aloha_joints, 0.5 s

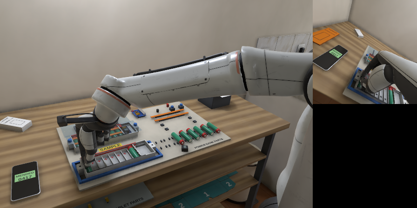R joints -55 -3 115 -40 47 47, 405 425 866, -5 10 -99, 96 27 -3, 0, tips 22 56 173, 24 77 174, 9 62 93, -14 58 83, -30 58 75. Torso joints 294. Base. Camera -213 385 1360, 86 -23 -45, -24 -97 4
[-0.967, -0.058, 2.000, -0.704, 0.818, 0.820, 0.00, 0.022, 0.056, 0.173, 0.024, 0.077, 0.174, 0.009, 0.062, 0.093, -0.014, 0.058, 0.083, -0.030, 0.058, 0.075, 0.294, 0.000, 0.000, 0.000]

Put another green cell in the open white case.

[-0.936, -0.117, 2.026, -0.876, 1.041, 1.027, 0.05, 0.021, 0.046, 0.177, 0.022, 0.086, 0.178, 0.008, 0.062, 0.105, -0.014, 0.057, 0.094, -0.030, 0.055, 0.084, 0.294, 0.000, 0.000, 0.000]
